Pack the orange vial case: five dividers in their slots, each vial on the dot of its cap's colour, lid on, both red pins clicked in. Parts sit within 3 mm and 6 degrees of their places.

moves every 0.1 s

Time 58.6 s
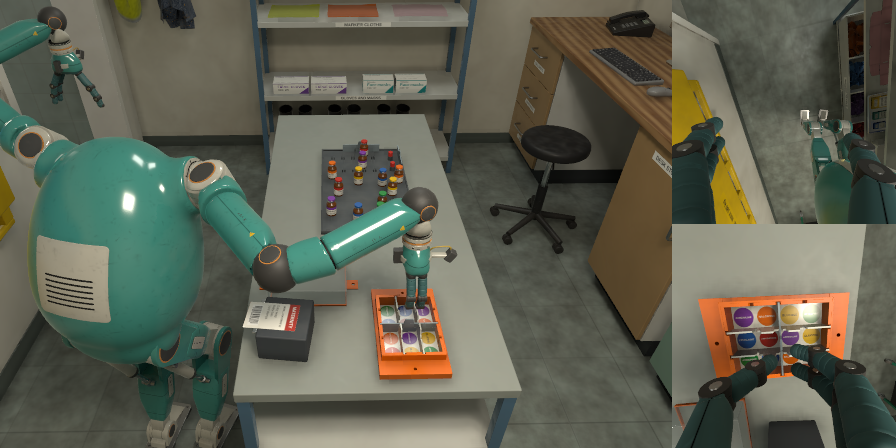C537 R542702447502600491502491400013t500484645i512515647m488515647e472664431 L306661618500600501597500476126t500575645i512426647m488426647e250628573

B506502500
B516504500
B527507500
B538509500
B546512500
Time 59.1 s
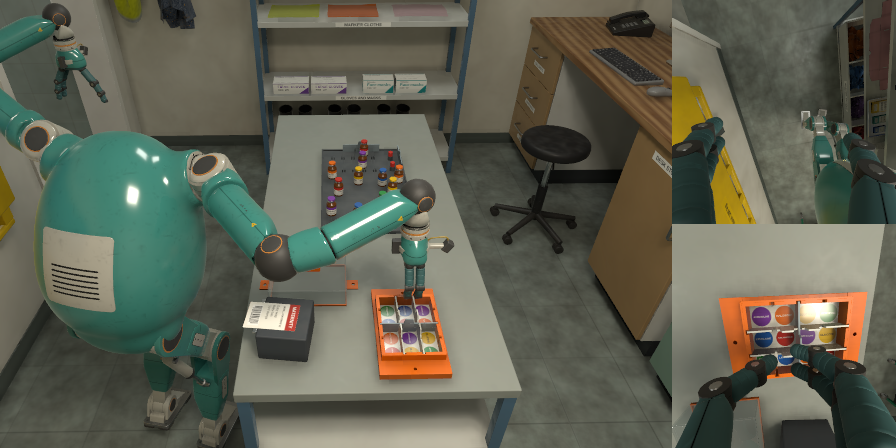C537 R541702455502600491502491400013t500484645i512515647m488515647e472664442 L305661626500600501597500476126t500575645i512426647m488426647e250628584

B553514500
B559515500
B563516500
R500500501 B565517500
B566517500
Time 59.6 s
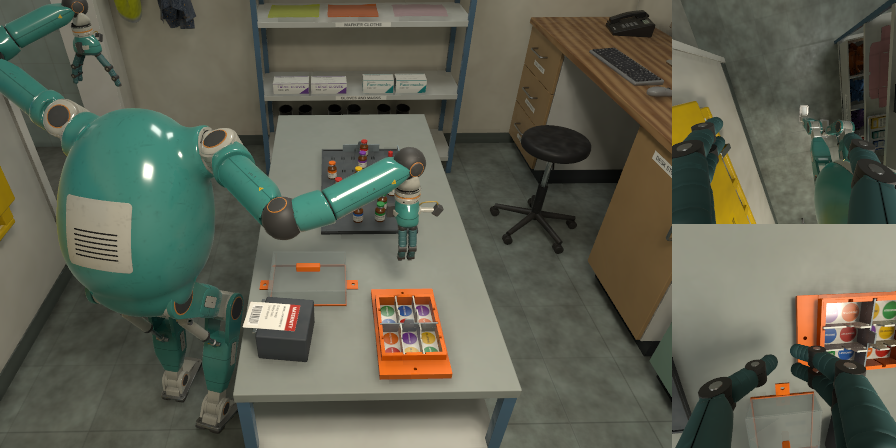C537 R541702491502600491502491400013t500484645i512515647m488515647e472664475 L305661662500600501597500476126t500575645i512426647m488426647e250628617

B564516500
B560515500
B554514500
B547512500
B539510500
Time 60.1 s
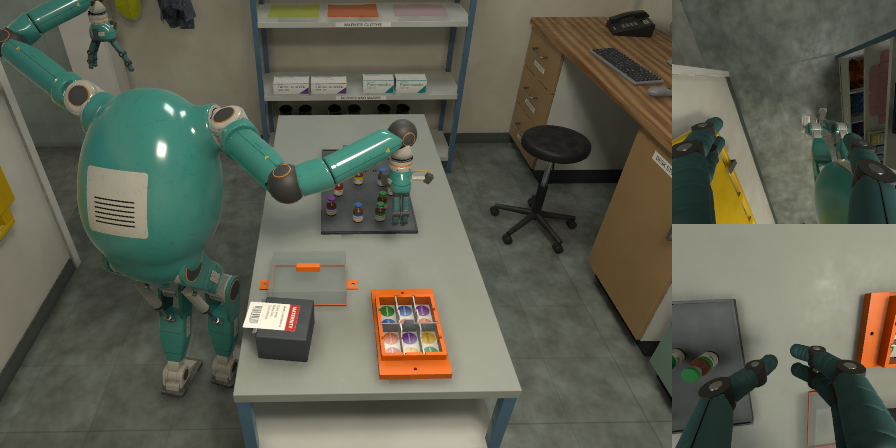C537 R541702524502600490502490400013t500484645i512515647m488515647e471664507 L305661695500600501597500476126t500575645i512426647m488426647e250628649

B530508501
B520505501
B509502500
hold
hold
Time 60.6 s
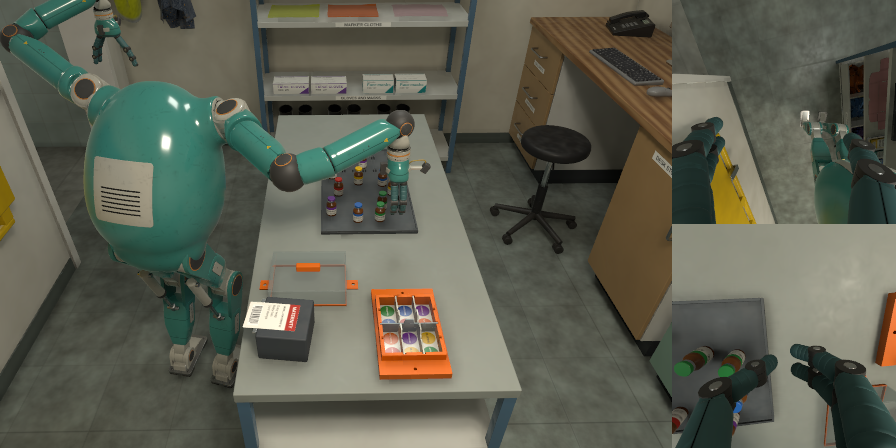C537 R541702533502600490502490400013t500484645i512515647m488515647e471664517 L305661704500600501597500476126t500575645i512426647m488426647e250628658

hold
hold
hold
hold
hold
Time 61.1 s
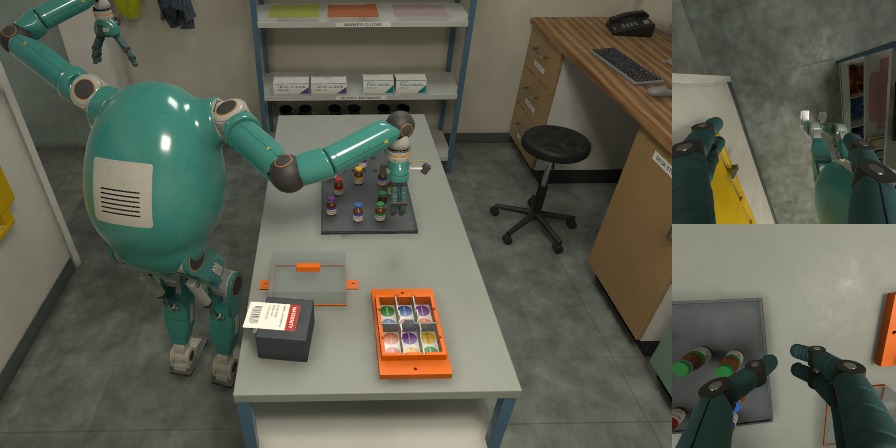C537 R541702533502600491502491400013t500484645i512515647m488515647e471664517 L305661704500600501597500476126t500575645i512426647m488426647e250628658

R501500510500496500500
R503500522500491500500
R504500534500486500500
R505500541500483500500
R506500545500482500500
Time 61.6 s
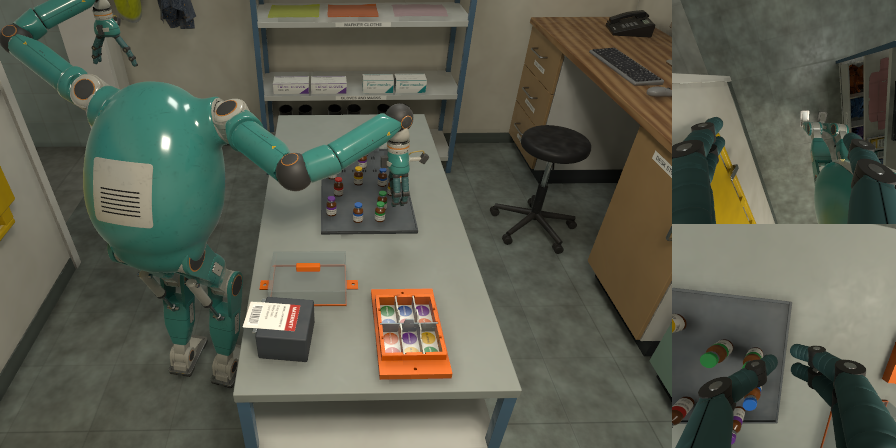C537 R543702546504600491520491403013t500484645i512515647m488515647e476665520 L305661704500600501597500476126t500575645i512426647m488426647e250628658

R506499545500482501500
R505499546500481501500
R505500545500481500500
R506500545500482500500
R506500545500482500500
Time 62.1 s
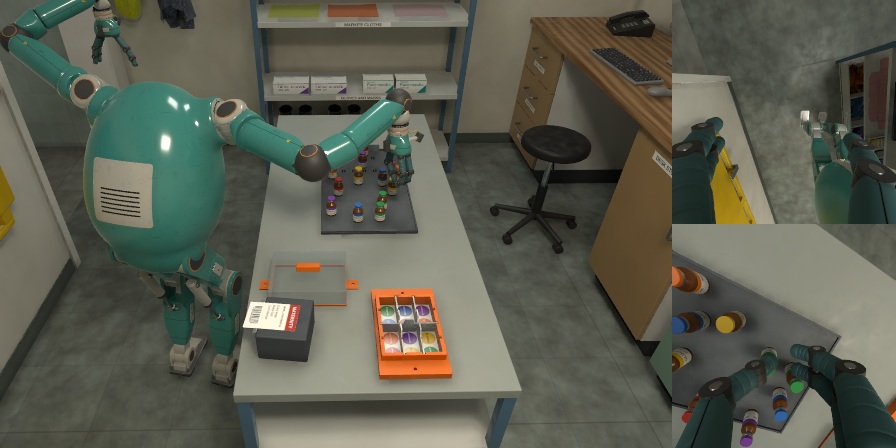C537 R545702568505600492549490414013t500484645i512515647m488515647e487664529 L305661704500600501597500476126t500575645i512426647m488426647e250628658

R506500546501481500500
R505500546501481500500
R505499546500482500500
R506499545500482500500
R506500545501481501500e517489529
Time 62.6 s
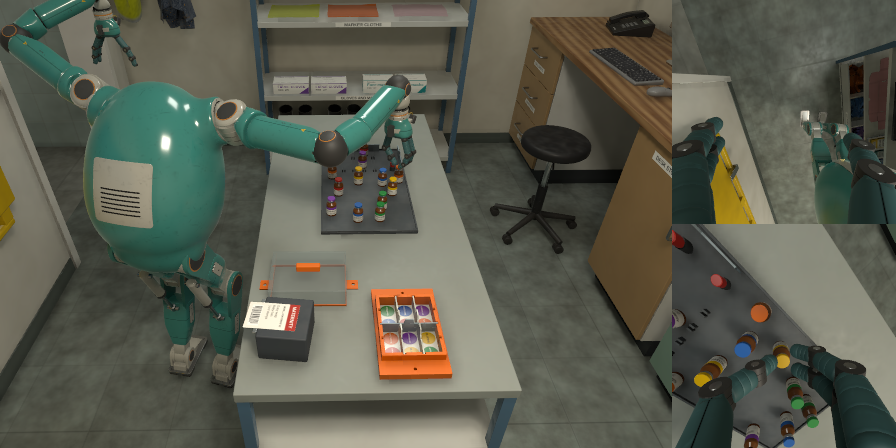C537 R549702595507600494578491438013t500484645i512515647m488515647e497661543 L305661704500600501597500476126t500575645i512426647m488426647e250628658

R505500545501481501500e515488529
R505500545500482500500e514488531
R506499545500482500500e512488532
R506499546500481500500e511487535
R505500546501481500500e510485537
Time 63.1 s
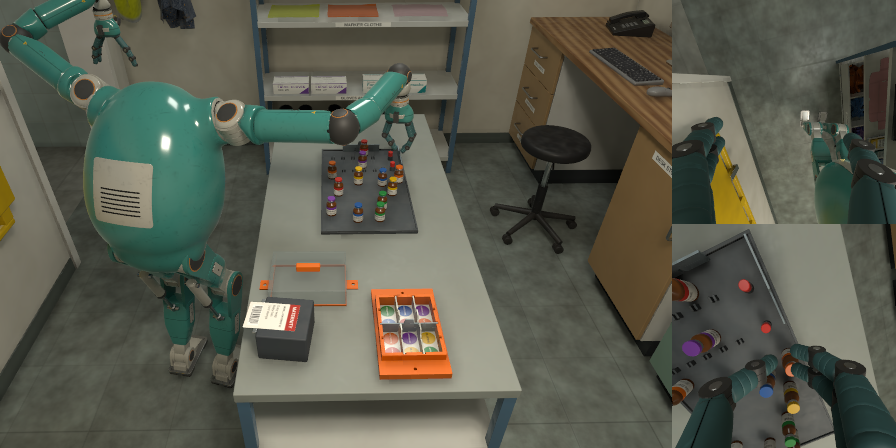C537 R551702617507600497594492466013t500484645i512515647m488515647e505654561 L305661704500600501597500476126t500575645i512426647m488426647e250628658

R505500546501482500500e507482538
R506501545501482500500
R506504546501484500500
R505507545500487500500
R504512535500492499500
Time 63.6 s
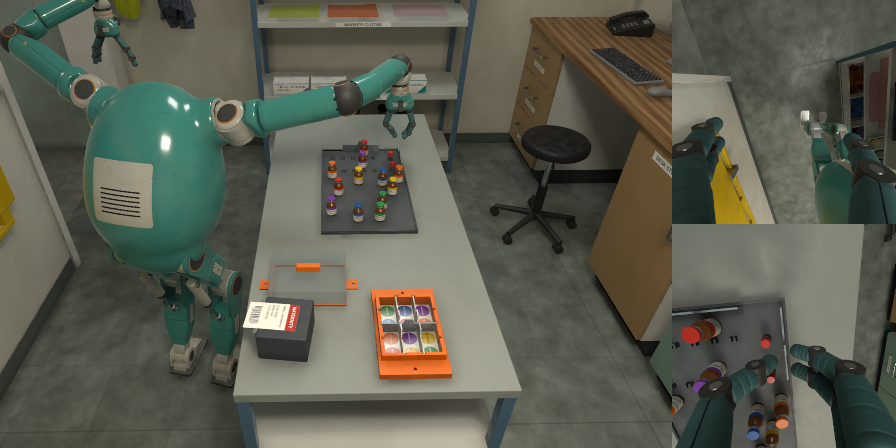C537 R555703645507600499600493499013t500484645i512515647m488515647e506643585 L305661703500600501597500476126t500575645i512426647m488426647e250628658

R503515521
R502511509
hold
hold
hold
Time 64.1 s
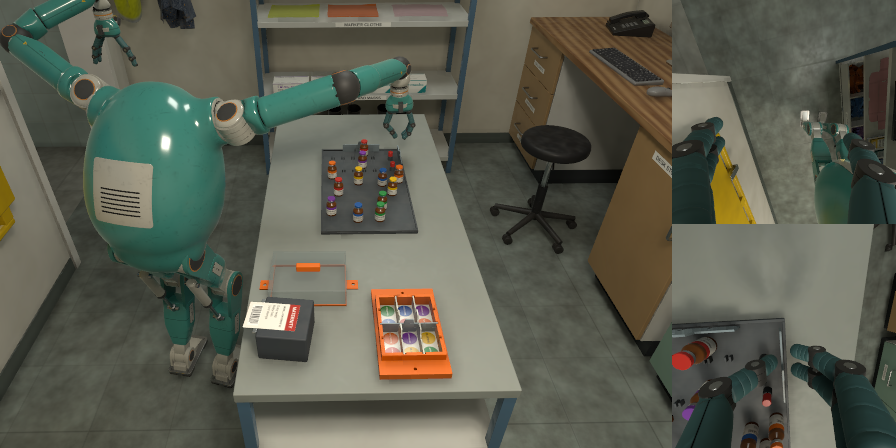C537 R556707650508600500600492502013t500484645i512515647m488515647e505641592 L305661703500600501597500476126t500575645i512426647m488426647e250628658

R499509500
R499519500
R500525499
R500525500
R500520500501501501500
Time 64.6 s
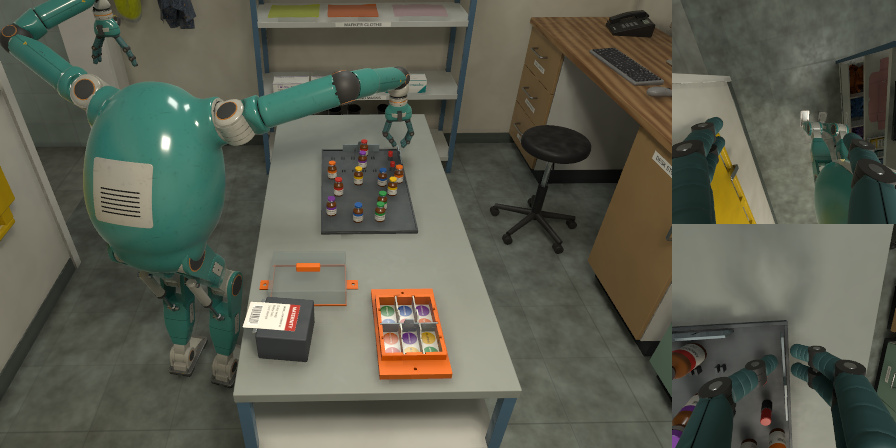C537 R555717650508600500600492502013t500484645i512515647m488515647e505641593 L305661704500600501597500476126t500575645i512426647m488426647e250628658

R500513500
R500507500500500500500
hold
R500500500
hold
Rt500504500i500496500m500496500
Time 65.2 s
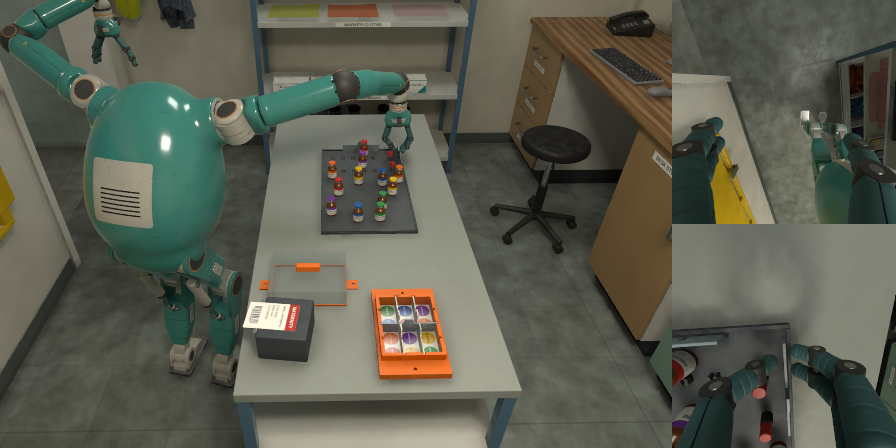C537 R555720650507600500600493501013t500484645i512515647m488515647e505641595 L305661704500600501597500476126t500575645i512426647m488426647e250628658

Ri500495500m500495500
Rt500504500i500495500m500495500
Rt500504500i500495500m500495500
Rt500504500i500495500m500495500
Rt500504500i500495500m500495500
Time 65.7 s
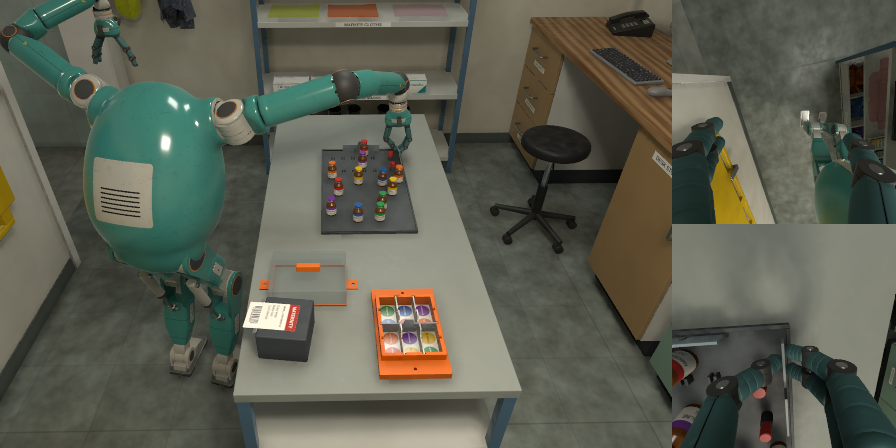C537 R555720650507600500600493501001t500490646i512508647m488508647e505641594 L305661704500600501597500476126t500575645i512426647m488426647e250628658

Rt500501499i500499499m500498499
Rt500506497i500496498m500495498
Rt500511495i500492496m500492496
Rt500512494i500491496m500491496
Rt500512495i500490496m500491496
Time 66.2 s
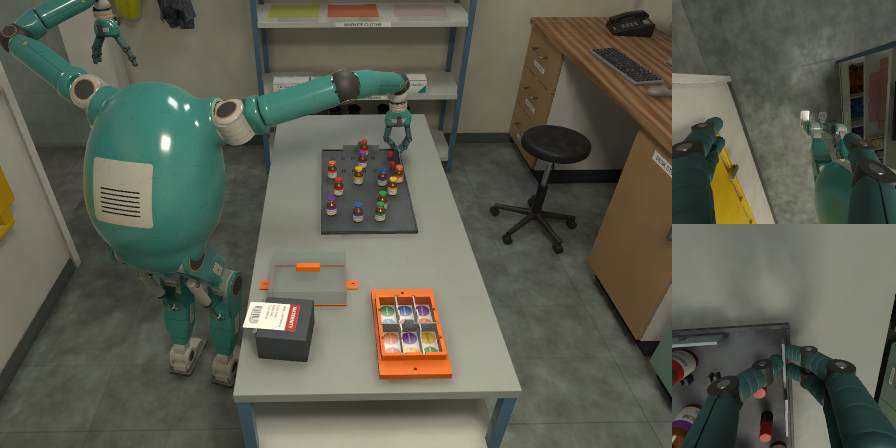C537 R555720650507600500600493501000t500492645i512507646m488507647e505641594 L305661704500600501597500476126t500575645i512426647m488426647e250628658

hold
Rm500490496
hold
hold
R500490500
R500479500
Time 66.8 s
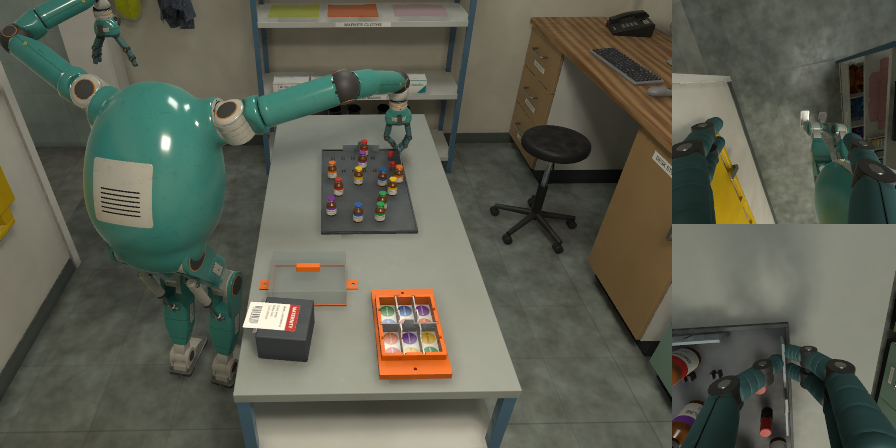C537 R555718650507600500600493501000t500492645i512507646m488507647e505641594 L305661704500600501597500476126t500575645i512426647m488426647e250628658

R500465500
R500457499
R500460499
R499470499500500500500
R499484500
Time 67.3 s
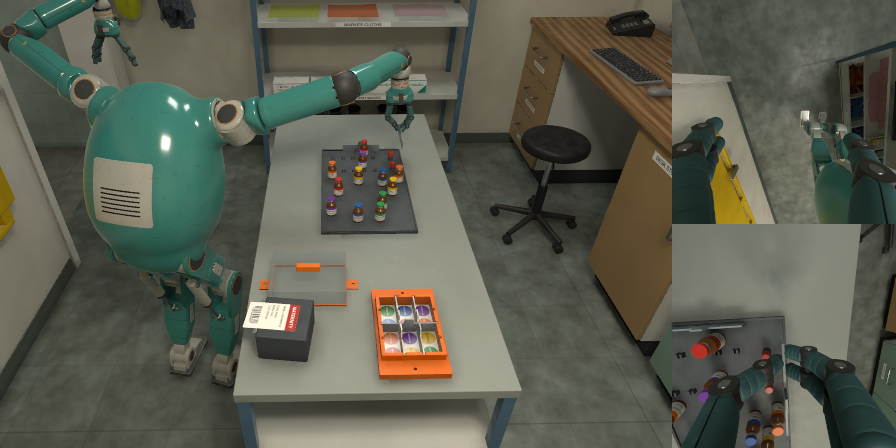C537 R555700650508600501600492501000t500492645i512507646m488507647e505640590 L305661704500600501597500476126t500575645i512426647m488426647e250628658

hold
hold
hold
B499500500
B494499500
B485496500
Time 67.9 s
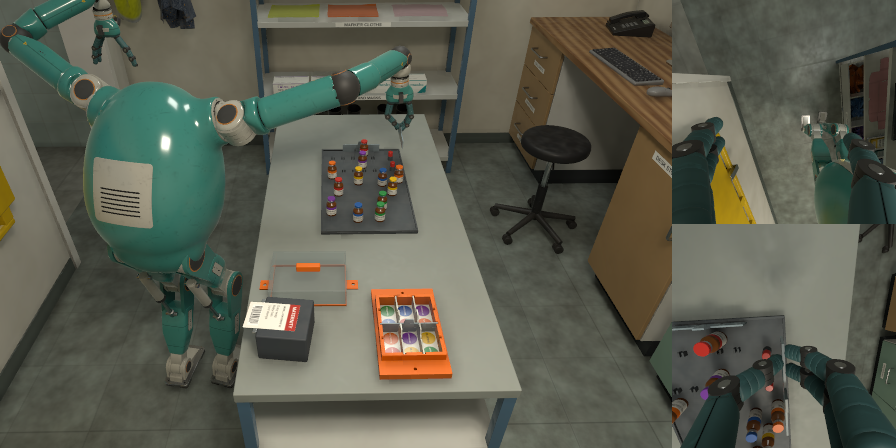C537 R555699650508600500600492501000t500492645i512507646m488507647e505640589 L305661703500600501597500476126t500575645i512426647m488426647e250628657

B474493500
B463490500
B454488500
B446486500
B441485499
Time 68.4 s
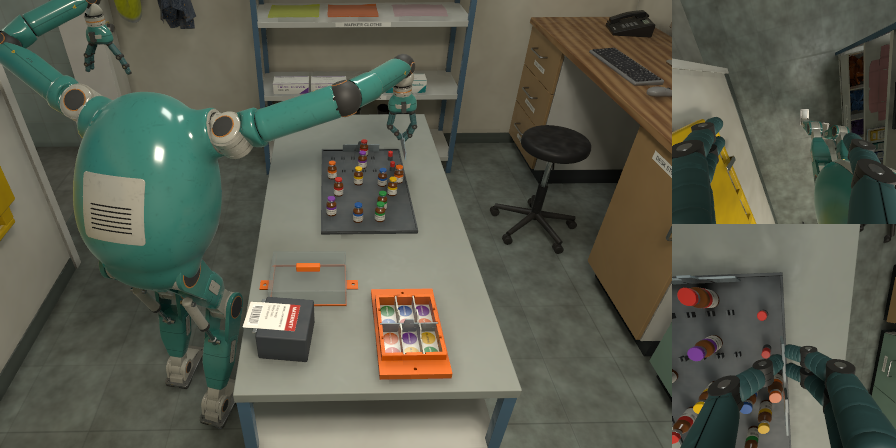C537 R555699628508600500600492501000t500492645i512507646m488507647e506640568 L305661682500600501597500476126t500575645i512426647m488426647e250628636

B437484499
B435484500
B435484500
B437484500
B441485499
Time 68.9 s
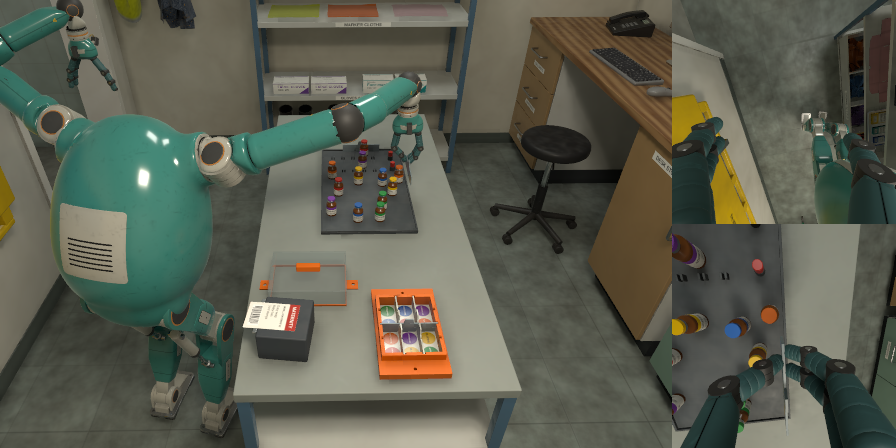C537 R556699592508600501600492501000t500492645i512507646m488507647e506640532 L305661646500600501597500475126t500575645i512426647m488426647e250628601

B447486500
B454488500
B463491500
B473493499
B483496500
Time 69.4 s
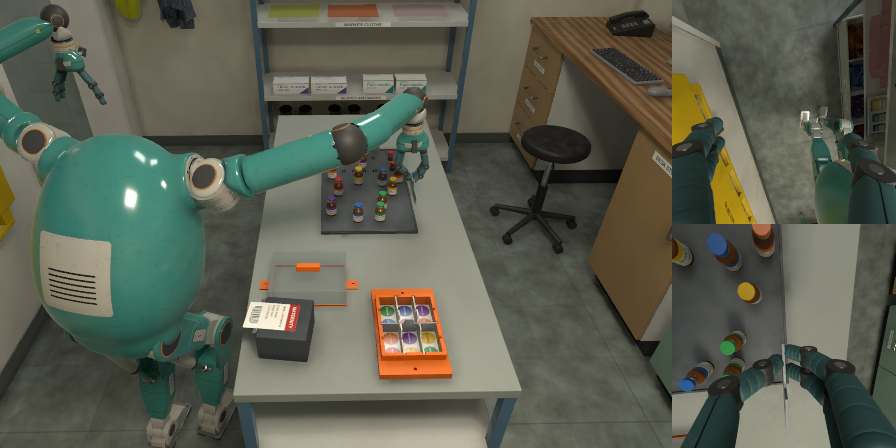C537 R556699568508600501600492501000t500492645i512507646m488507647e506640508 L306661623500600501597500475126t500575645i512426647m488426647e251628577

hold
hold
hold
hold
hold
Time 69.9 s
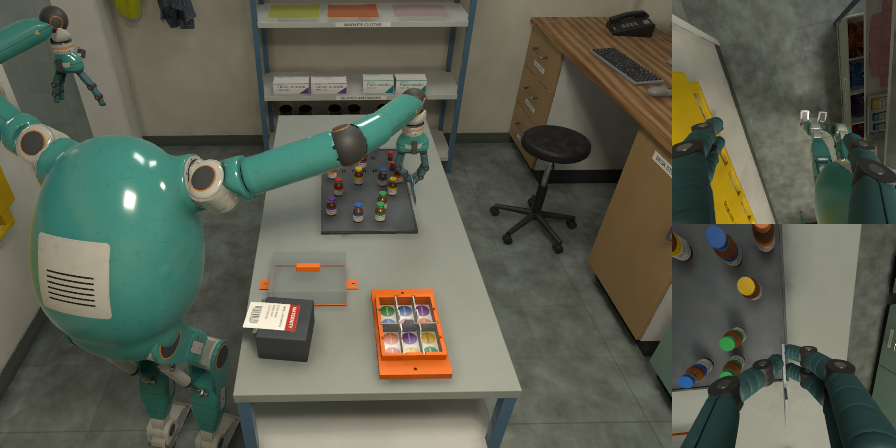C537 R556699567508600500600492501000t500492645i512507646m488507647e506640507 L305661621500600501597500475126t500575645i512426647m488426647e250628575

hold
hold
hold
hold
R500500498500499500500
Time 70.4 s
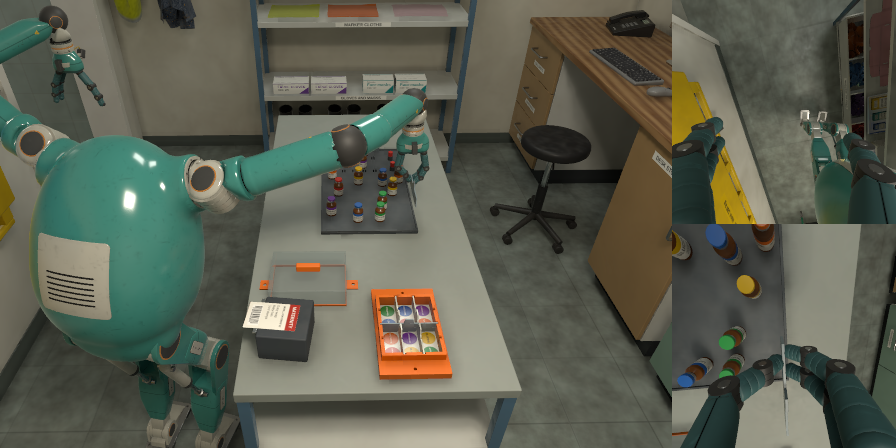C537 R556699566508600500600492501000t500492645i512507646m488507647e506640507 L306661620500600501597500475126t500575645i512426647m488426647e250628575

R498500490500496500500
R495500480500492500500
R493500468501487500500
R492500459501483501500
R491500455500481501500
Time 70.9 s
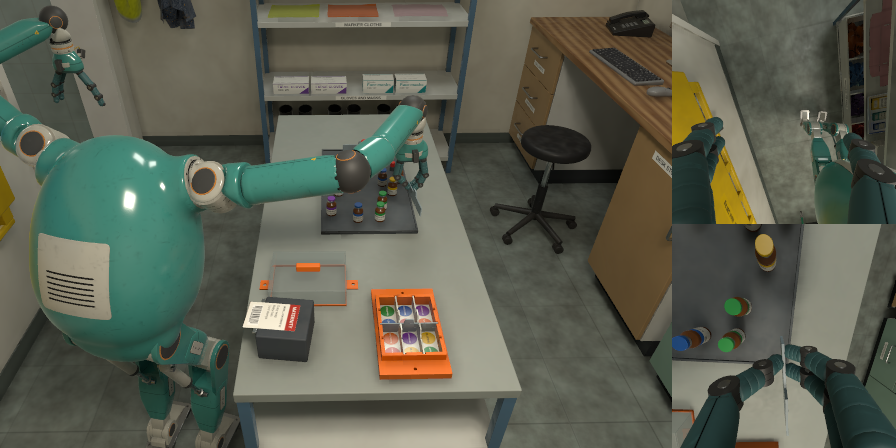C537 R553699554507600503598493519000t500492645i512507646m488507647e508650490 L306661620500600501597500475126t500575645i512426647m488426647e250628575

R490500456500481501500e494526458
R490500456500482501500e491521461
R490500455500482501500e488518462
R490500456500481501500e486508464
R490500456500481501500e482497462
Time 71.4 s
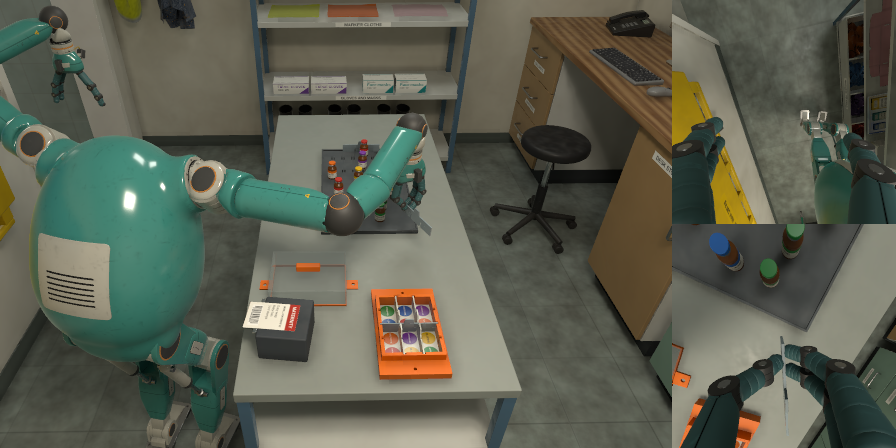C537 R547699530504600506585494552000t500492645i512507646m488507647e502661469 L306661620500600501597500475126t500575645i512426647m488426647e250629575

R490500457500481500500e481499464
R490500457500481500500e481505468
R490501457500482501500
R490501456500482501500
R491500456500481501500e477496472
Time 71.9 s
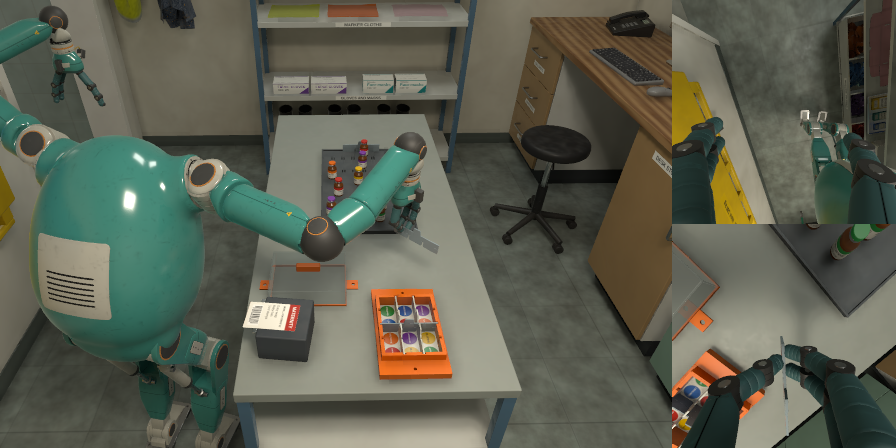C537 R542699506501600508563493577000t500492645i512507646m488507647e492664451 L306661620500600501597500475126t500575645i512426647m488426647e250628575

R491500456500481501500e476491473
R490499457500481501500
R490500457500481501500
R490501456500481501500
R490500456500482500500
